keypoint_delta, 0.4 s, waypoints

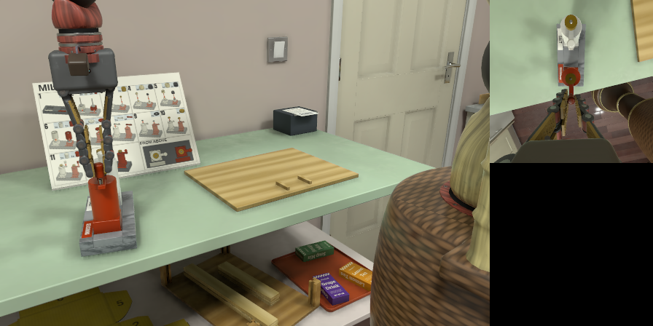R -247 221 647, 0 100 0, 95 0 32, 14. Camera 1253, -1 33 94, 100 2 0

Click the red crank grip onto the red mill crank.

R500510502504500501496500499
